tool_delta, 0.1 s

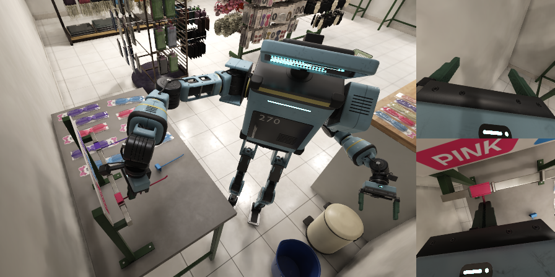R -216 668 348, -26 95 -15, -55 -2 84, 3. L 760 854 392, -33 28 -90, -90 19 39, 110. Base. Camera 996, 4 74 67, 100 -5 0

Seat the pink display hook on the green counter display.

R498500510500500500497 L500500500 B500500500
